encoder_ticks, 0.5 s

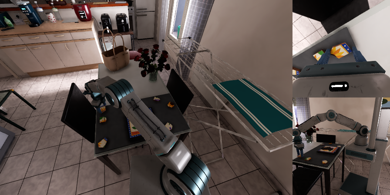R joints -42 62 4 59 -4 58 -33, 540 471 799, 0 1 -100, 98 -19 0, 71. Torso joints 480. Base. Camera 3 148 1491, 67 -3 -74, -4 -100 0
1566,2756,2093,2724,2006,2712,1675,71,480,0,0,2048

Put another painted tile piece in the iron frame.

1632,2586,2084,3029,2012,2577,1675,67,480,0,0,2048
